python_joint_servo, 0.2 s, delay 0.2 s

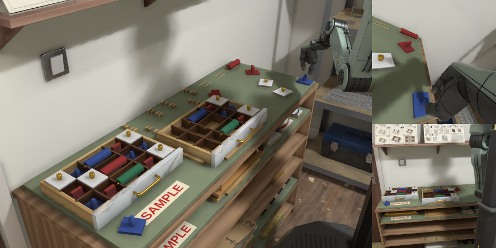R joints 83 8 102 14 -75 -22, 214 -521 84, 0 0 -100, 51 -86 0, 16, tips 19 32 149, 20 81 150, 8 52 89, -13 48 80. Torso joints 768. Base. Camera 392 1222 777, 20 -84 -51, -97 -23 -1
arm.servo_j([1.443, 0.138, 1.775, 0.248, -1.310, -0.392])
arm.gripper.move(0.016)
arm.move_thumb(0.019, 0.032, 0.149)
arm.move_index(0.020, 0.081, 0.150)
arm.move_middle(0.008, 0.052, 0.089)
arm.move_ring(-0.013, 0.048, 0.080)
torso.move(0.768)
base.move(0.000, 0.000, 0.000)

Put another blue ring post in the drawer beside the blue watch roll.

arm.servo_j([1.432, 0.120, 1.731, 0.233, -1.244, -0.375])
arm.gripper.move(0.012)
arm.move_thumb(0.019, 0.035, 0.149)
arm.move_index(0.020, 0.078, 0.150)
